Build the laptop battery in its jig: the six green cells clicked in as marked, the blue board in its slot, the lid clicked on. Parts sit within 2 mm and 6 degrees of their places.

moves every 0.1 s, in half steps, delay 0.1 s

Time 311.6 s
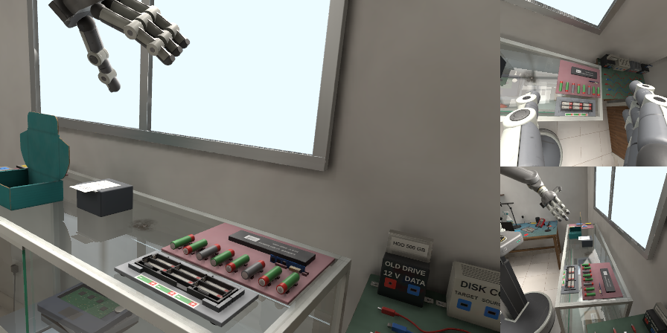C512 R446490419559573534577462448152t500408676i530590678m500590678r470590678e362407312

hold
Ri500503499r500503499
Ri500513494r500513494
Ri500520490r500520490
Ri500528483r500528483
Ri500522485r500522485
Ri500512491r500512491
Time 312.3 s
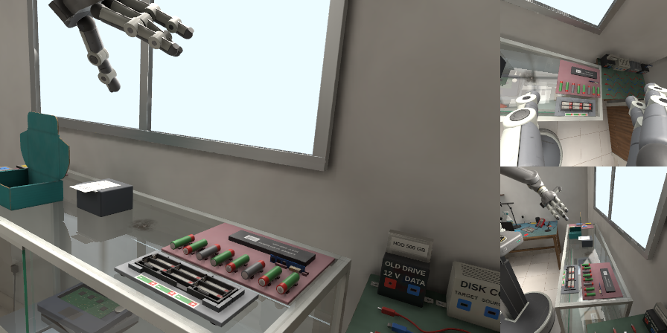C512 R446490419559573534577462448152t500407676i530615665m500590678r470615665e362407312

Ri500506495r500506495
Ri500503497r500503497
Rt500501500m500499500
R500508500499498502500t500509500i500502498m500491500r500502498
R499524502497498503500t500512500m500488500
R498546506494494508500t500511499m500489499
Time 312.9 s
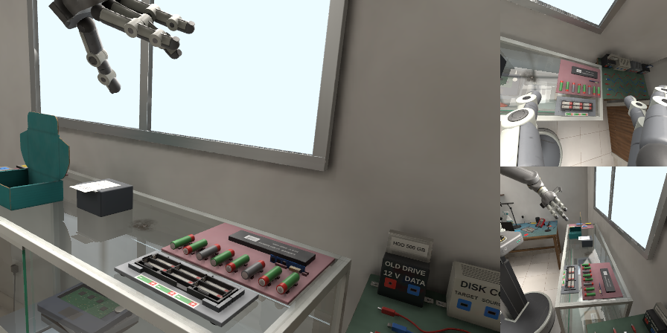C512 R446491418558574534577462449149t500412677i530621660m500584679r470621660e362407313

R497570510491490511500t500509499m500490499
R495590512490488515500t500508500m500489500
R494604511490488518500t500507500m500488500
R491610508491488521500t500507500m500488500
R490612502492488522500t500507500m500488500
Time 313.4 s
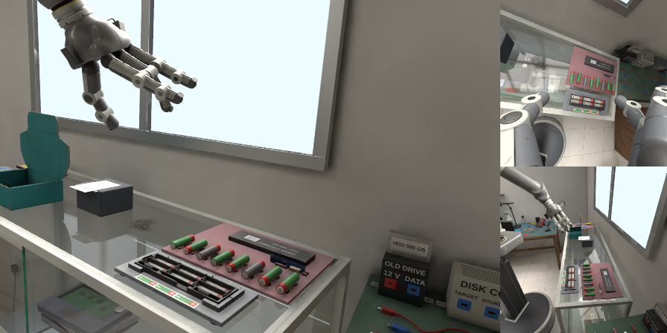C512 R444515421545583532586469460117t500426676i530622660m500566678r470622660e368407324

R489610501497488523500t500507500m500488500
R487608500501490524500t500508499m500489500
R488596498505494522500t500509500m500495500
R490578497509498520500t500509500m500496500
R490566497510498519500t500510500
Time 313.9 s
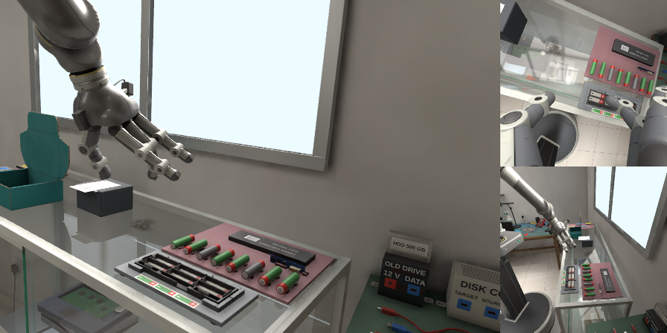C512 R441541422525591534594486468093t500435676i530622660m500552678r470622660e381411340

R491552498509498515500t500510500
R493538499507498511500t500504500i500502498m500489499r500502498
R494520501505500507500t500499500i500503497m500499500r500503497
Rt500502500m500498500
Rt500503500i500505496m500505501r500505496
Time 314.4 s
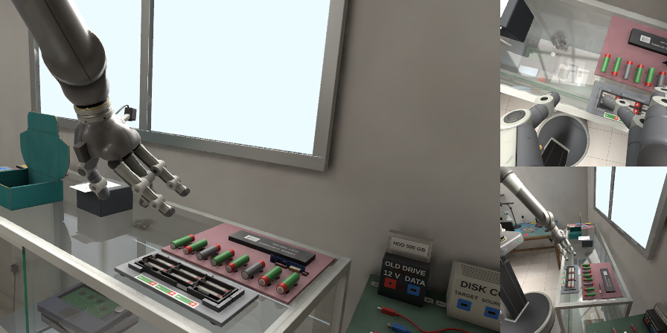C512 R439554421514591540595499468077t500444676i530621660m500545678r470621660e395415342

hold
Ri500503497m500503500r500503497 B501500499
B508500491
B521500475
R507502501 B535499457
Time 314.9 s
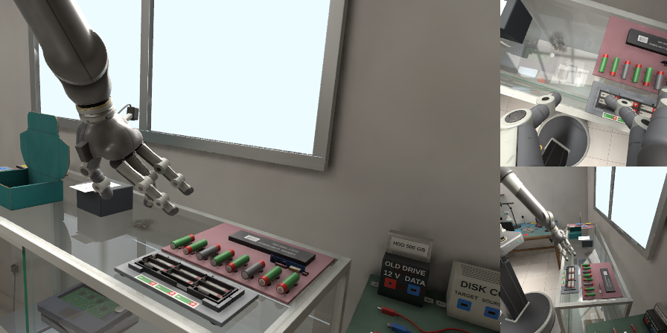C512 R442554421515590540594499466080t500447676i530625657m500550678r470625657e396415342

B545498445
B549497441
B546498446
B536498458
B522499474
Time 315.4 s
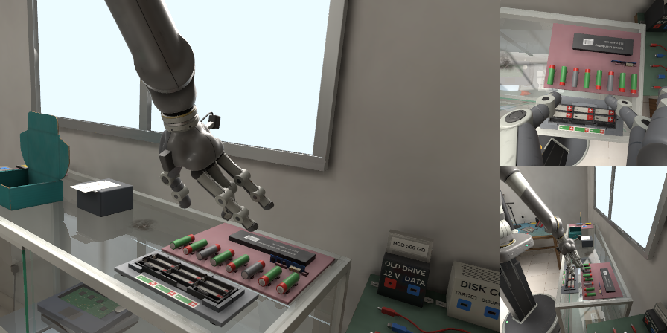C512 R481554415522591536586500450080t500447676i530625657m500550678r470625657e421415345

R494496498500500500500
R492496501
hold
hold
hold
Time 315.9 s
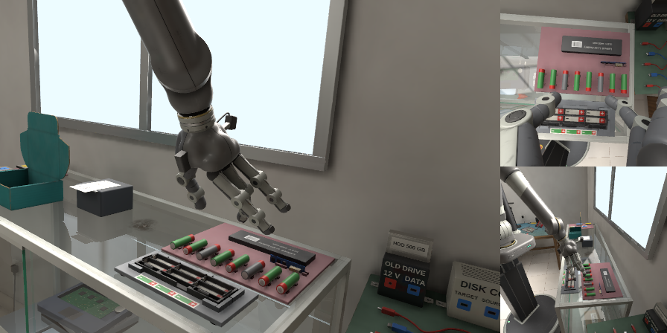C512 R489554413523591535584500446080t500447676i530625657m500550678r470625657e427415346

hold
hold
hold
hold
R505506504496484499500
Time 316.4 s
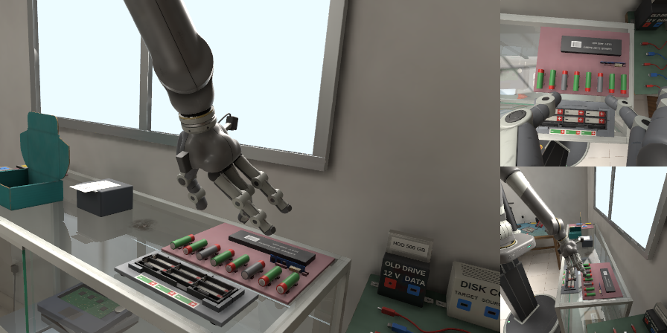C512 R489554413523591535584500446080t500447676i530625657m500550678r470625657e427415346

R509516508490466497500
R518526512484446495500
R522534518478428492500
R523538519475418490500
R522538521475414490500
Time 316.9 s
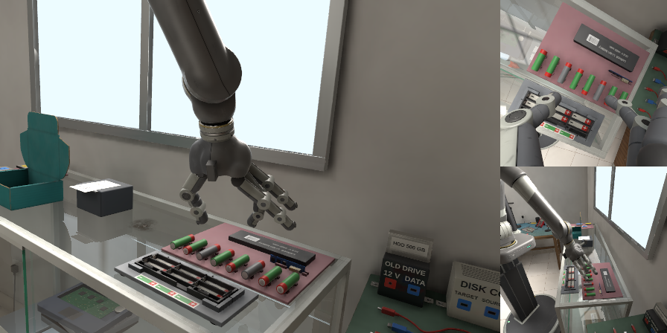C512 R493560416512595530599490491080t500447676i530625657m500550678r470625657e436420348

R520534519474414491500
R520532516474416491500
R517536517476422491500
R517540517479432491500
R511534512482446493500
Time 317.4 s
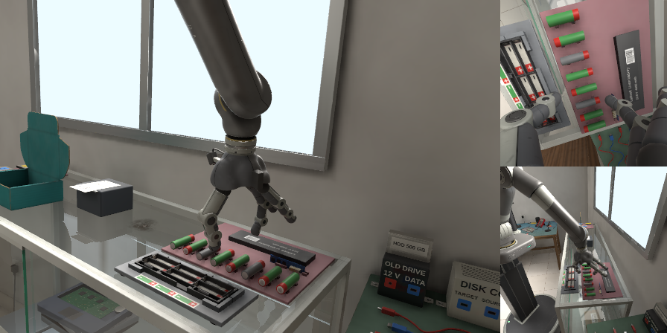C512 R497570420503599514578489561080t500447676i530625657m500550678r470625657e450431357

R503524505488462495500
R500512500494480498500
hold
hold
hold
hold
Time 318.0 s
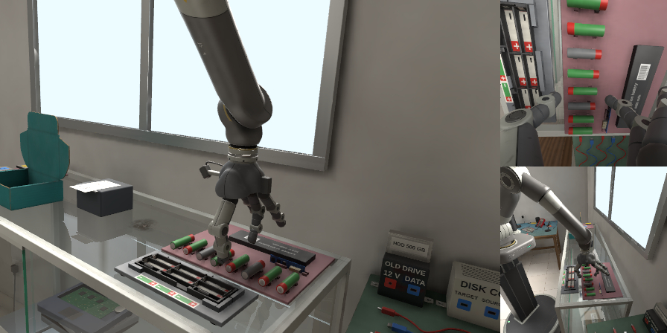C512 R499575421503600505555494583080t500447676i530625657m500550678r470625657e454437363

R500516500t500505500m500495500
R501532498
R503536500501500498500t500505500m500495500
R502530501t500505500m500495500
R498518499t500505500m500495500
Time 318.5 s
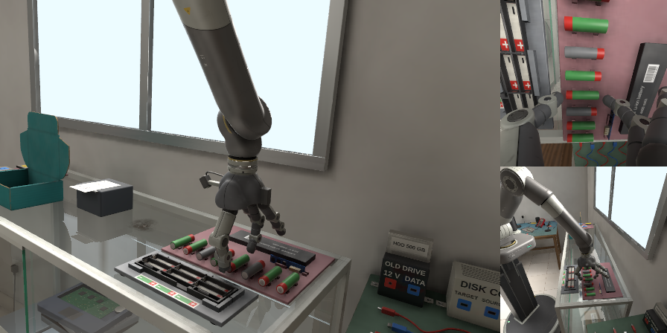C512 R500581421504600505555494583071t500451676i530625657m500545678r470625657e456439364

Rt500505500m500495500
Rt500505500m500495500
Rt500500499m500495500
R500500500t500502499i500498502m500496499r500498502
R500498500500498500500t500504499i500493506m500494499r500493506
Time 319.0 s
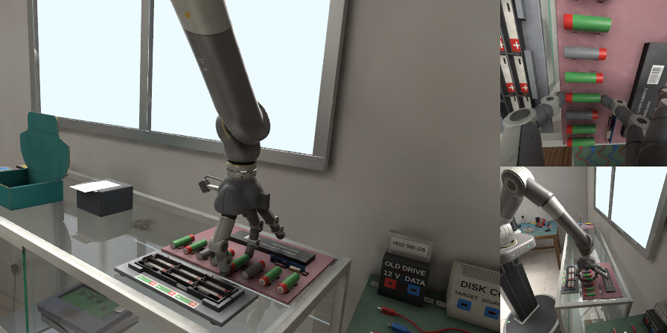C512 R499583421504600505556493583063t500455676i530625657m500541678r470625657e456440365

R500488500500490500500i500493506r500493506
R498476499500476500500t500505499i500492506r500492506
R491462492500458500500i500492506r500492506
R480454484500444500500i500492506m500494499r500492506
R470464473500432500500i500492505r500492505
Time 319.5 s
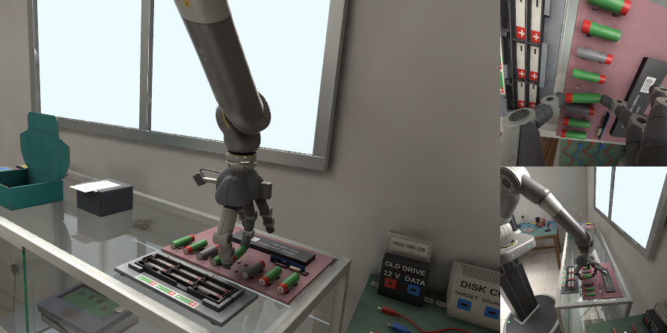C512 R498577420503600506534493594061t500456676i530614665m500540678r470614665e456438361

R461480466499424502500
R452490461499420502500i500495503r500495503
R446496456499418502500
R443498453500418500500
R446500456500420500500
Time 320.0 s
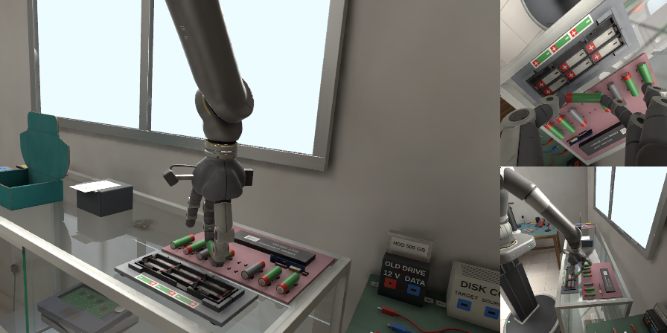C512 R485572410498600506461494592061t500456675i530606670m500540678r470606670e454432348

R454502462499428502500e500494462
R463504470499440502500e504498470
R472510477499458502500e504502483
R481512485499476502500e505504494
R489508494e504502498
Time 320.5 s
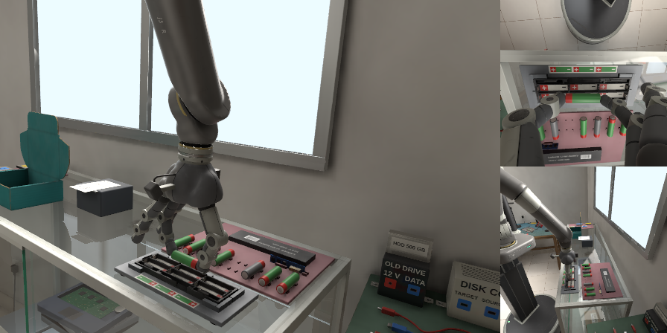C512 R475573401495600504419494559061t500456675i530606671m500540678r470606671e453430339

Re501500498
R500500500
hold
R500500500500500500500
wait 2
R498508499
R498518499500502500500
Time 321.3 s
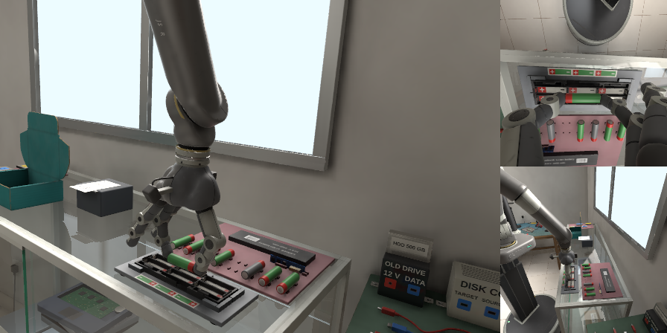C512 R474575400495600503417494555061t500456675i530606671m500540678r470606671e454430339

R499520502
R500516500
R498510499
hold
hold
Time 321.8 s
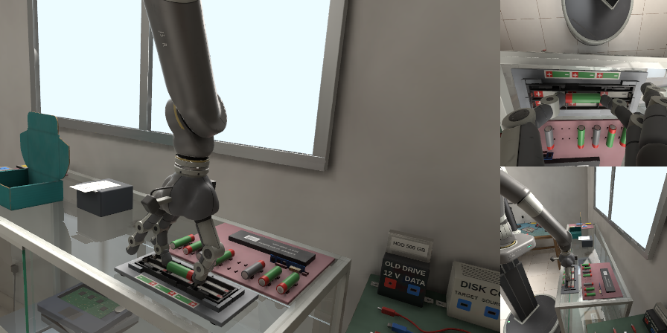C512 R473579400495600503418494556061t500456675i530606671m500540678r470606671e456432341

hold
Rt500502500m500497499
Rt500499500m500499500
Rt500498500m500501500
Rt500497500m500503500
Rt500497500m500503500
Rm500503500
Rt500499500i500508495m500503500r500508495
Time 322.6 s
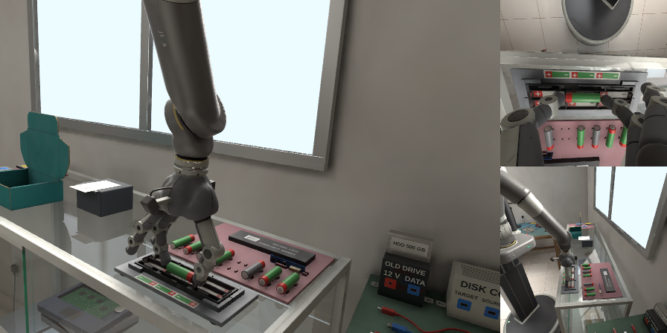C512 R473579400495600503418494556067t500453676i530606671m500543678r470606671e456432341

Ri500513491r500513491
R500490500498500496500i500515490r500515490
R499472502495498491500i500511491r500511491
R497470503495498491500i500507494r500507494
R499484502497498495500
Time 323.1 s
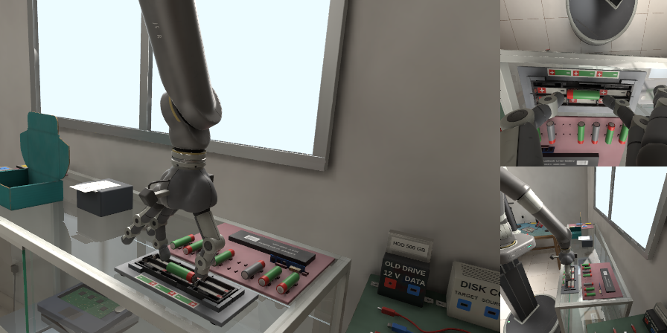C512 R473575401499600501417498556070t500452676i530621660m500545678r470621660e453430342

Ri500502498r500502498
hold
hold
Rt500508500m500492500
Rt500512500i500501500m500488500r500501500
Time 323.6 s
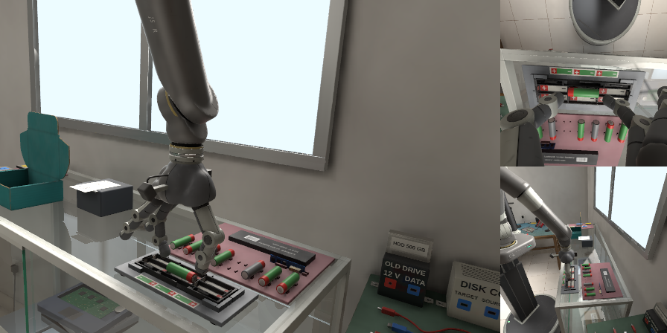C512 R473574401500600500416500555070t500452676i530624657m500545678r470624657e450428343

Rt500512500m500488500
Rt500512500m500488500
Rt500501500m500498500
Rt500508498i500498502m500487496r500498502
Rt500503500i500499500m500497500r500499500
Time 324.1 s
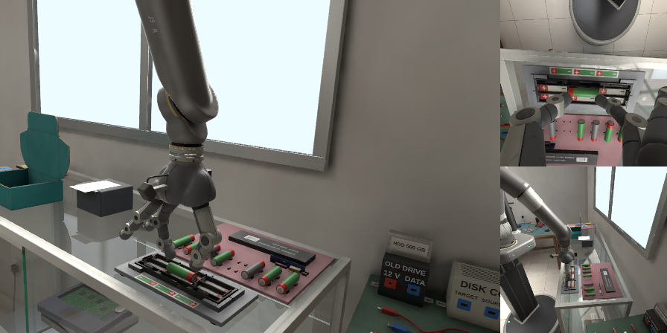C512 R473574401500600500416500555042t500466676i530625657m500531678r470625657e451428343

Rt500504501m500496501
Rt500503501i500501499m500501502r500501499
Rt500506499i500502498m500491498r500502498
Rt500517494i500500499m500474490r500500499
Rt500501500i500505496m500501500r500505496
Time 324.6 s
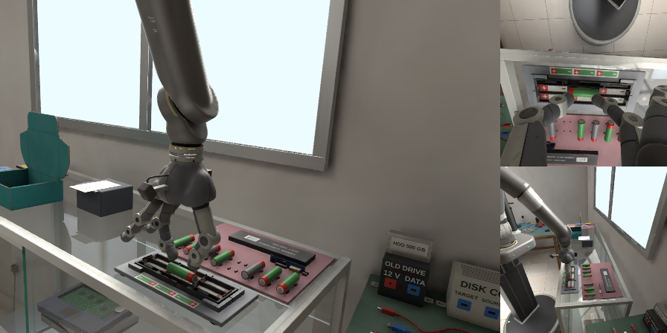C512 R473574401500600500416500555026t500472675i530621661m500522677r470621661e451428343

R500504500i500505496r500505496
R500514500i500505496m500515505r500505496
R500522500i500504497r500504497
R500526500
R500522500t500498501m500503501
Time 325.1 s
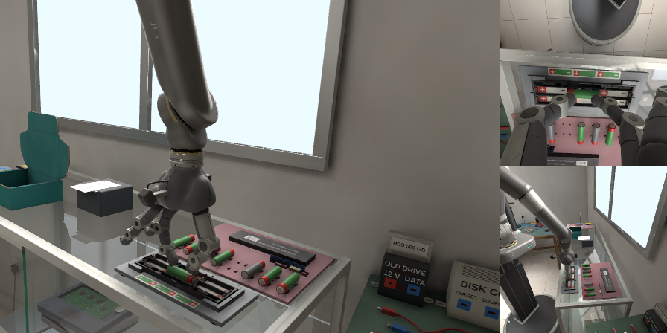C512 R473577401500600500417500555027t500474675i530623658m500524677r470623658e452429344

R498516499t500497501
hold
Rt500496502m500504502
hold
R500510500500506503500t500486502m500515502
R500500500500516503500t500474501m500526501
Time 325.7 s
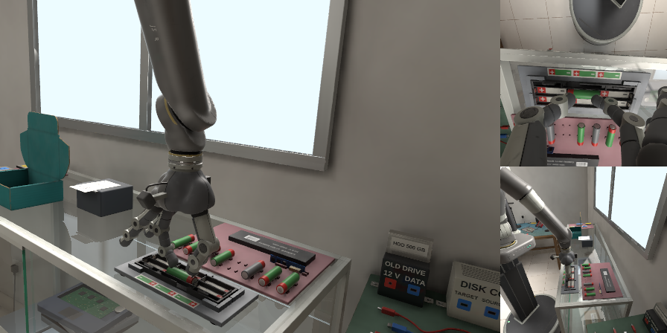C512 R473577401501600500416501555027t500474675i530625657m500524677r470625657e452430345

R505488507502532501500t500463500m500537500
R512472520503548500500t500475499m500531499
R520468532504562501500t500492499m500508499
R525480539503572503500t500503500m500495500
R530492545503578503500m500491501
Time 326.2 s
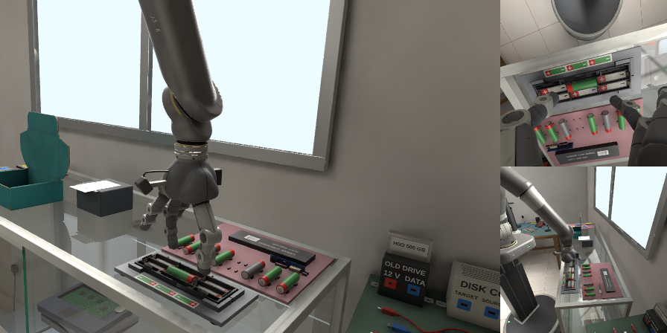C512 R475573404501600501436500577093t500443676i530625657m500559677r470625657e449428346

R535496555504580501500
R537498556503580500500
R537500553503578500500
R532504549504574501500
R529506547506566499500
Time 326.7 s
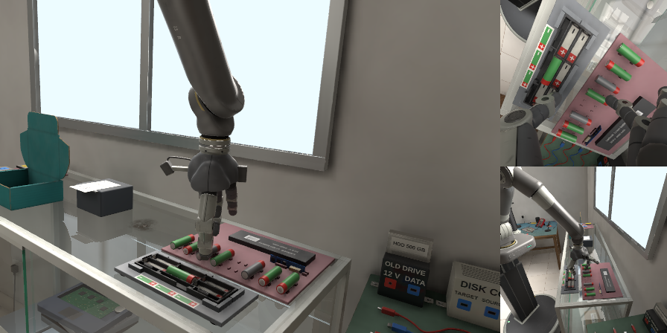C512 R486572419501600504514496599080t500447676i530625657m500551678r470625657e450431358

R523512535503552500500
R512518520501536498500
R505516507501520498500
hold
hold
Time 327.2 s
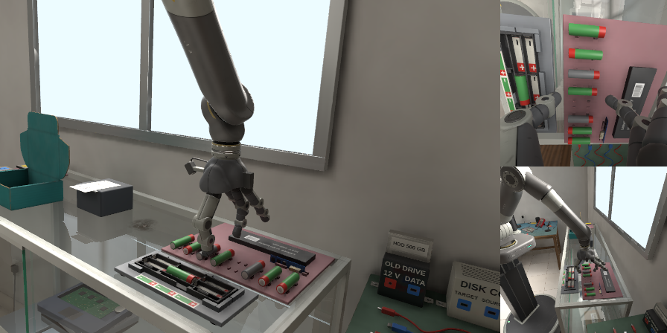C512 R491575427503600504555495584080t500447676i530625657m500551678r470625657e450435366

hold
hold
hold
R502516501500502500500t500504500m500495500
R503532500
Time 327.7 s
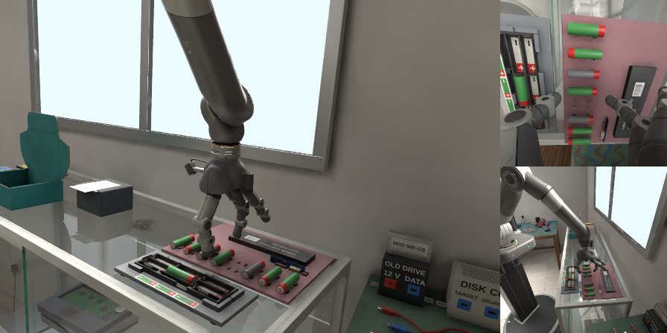C512 R491575427504600505555494583080t500447676i530625657m500550678r470625657e450435366

R503536500t500504500m500495500
R500532500t500505500m500495500
R500518500t500505500m500495500
Rt500505500m500495500
Rt500505500m500495500
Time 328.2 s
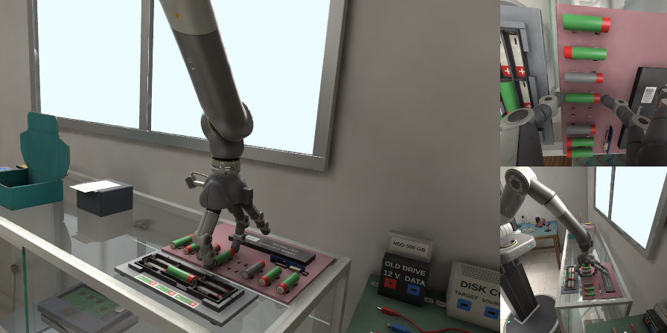C512 R491583427503600505555494583067t500453676i530625657m500543678r470625657e453440369

Rt500505500m500495500
Rt500501500m500497500
R498498499502502501500t500503500i500495504m500493499r500495504
R498490499502512501500t500503499i500493506r500493506
R498478499500524500500t500505499i500493506m500493498r500493506
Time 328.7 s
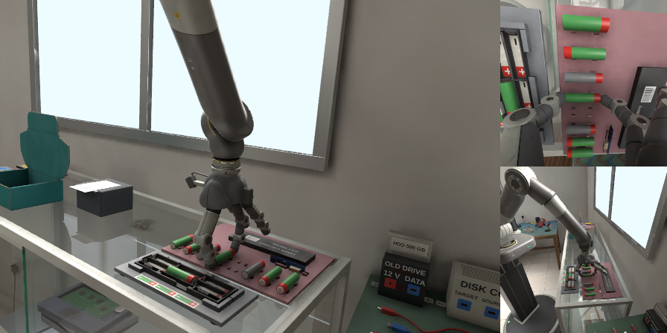C512 R491583427503600505557494582062t500455676i530622659m500540678r470622659e453439369

R490462497500542500500i500492506r500492506e470472499
R478454492500558500500i500492506r500492506e457462499
R466464485500570500500i500492506r500492506e448462507
R454478480498576499500i500492505m500493499r500492505e443468513
R444490477498578499500e442472514
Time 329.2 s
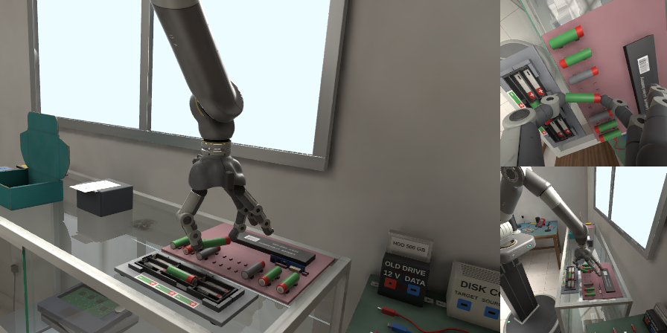C512 R485574424505600503590494544061t500456676i530611668m500540678r470611668e444432369

R438494475499580502500e443474516
R438498472499582502500
R441500475500580500500
R447502477500570500500
R456504482499558502500
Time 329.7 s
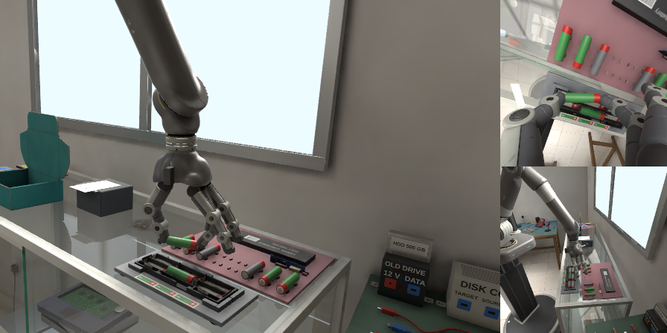C512 R469573417506600499595494470061t500456676i530606670m500540678r470606670e428425373

R467508486499542502500
R479512491500524500500
R489510494500510500500i500499501r500499501
hold
hold
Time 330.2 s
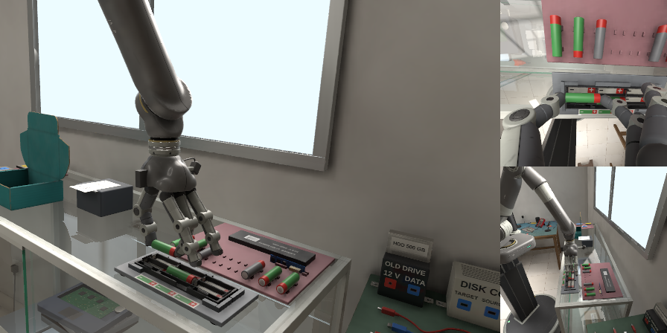C512 R462575414505600497583494444061t500456676i530606671m500540678r470606671e423423375

hold
hold
R500508500
R499518502
R500520503
R500516503
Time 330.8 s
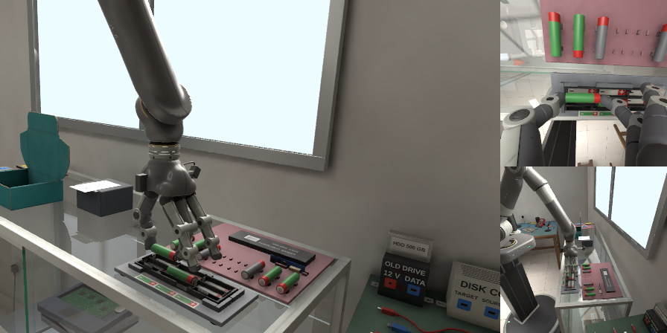C512 R462577415505600497583494445061t500456676i530605671m500540678r470605671e424425376

hold
hold
hold
R501500498t500502500m500497500
Rt500501500m500499500
Rt500498500m500501500
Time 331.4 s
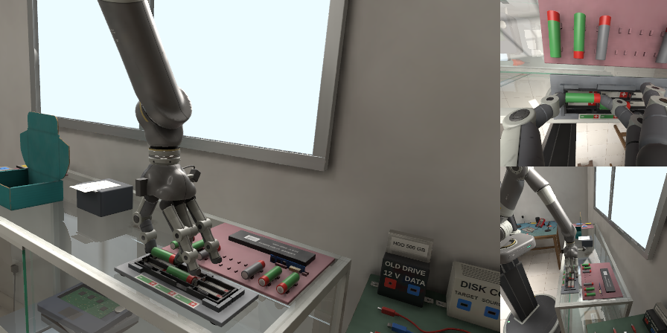C512 R462579415505600497583494445061t500456676i530605671m500540678r470605671e425426378

Rt500497500m500503500
Rt500496500m500503500
hold
Rt500499500i500508495m500502500r500508495
Ri500513491m500502500r500513491
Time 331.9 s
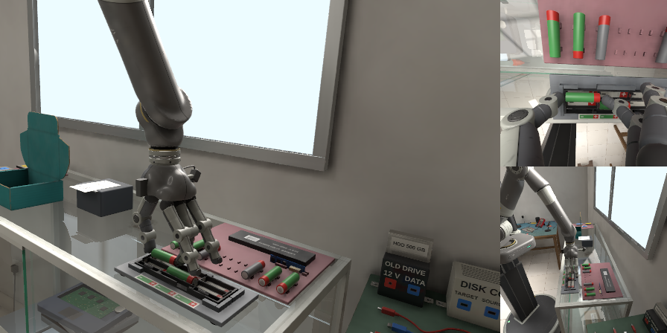C512 R463579415505600497583494445068t500452676i530605671m500544678r470605671e425426378

R500490500502500504500i500515489r500515489
R501472498504500508500i500511491r500511491
R503470497505500509500i500507494r500507494
R500484497i500504496r500504496
Ri500503498r500503498
